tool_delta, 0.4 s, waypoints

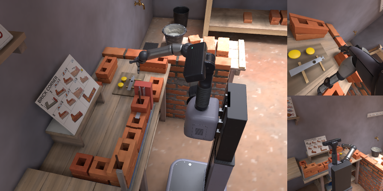R -129 1167 1399, -20 98 -4, -18 0 98, 81, tips 13 -28 92, 18 107 93, 3 108 93, -10 108 90. Base. Camera 1344, -5 72 69, 100 7 0

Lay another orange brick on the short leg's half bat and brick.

R382625488492501537500t500500500i500500500m500500500r500500500 B500500500
